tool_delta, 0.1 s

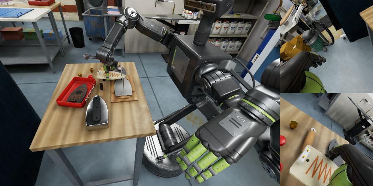R -165 495 748, 2 100 5, 3 -5 100, 78, tips 16 1 125, 24 95 126, 6 94 125, -10 42 56, -22 42 51. L 164 308 154, -1 100 0, 89 1 45, 96, tips 15 12 123, 21 -106 124, 4 -106 125, -13 -107 122, -28 -104 102. Base. Camera 1406, 4 65 76, 100 -6 0

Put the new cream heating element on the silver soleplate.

R500501496503498500485t502535497i499483501m500481498r500500500l501499500 L500500500500500500500 B500500500
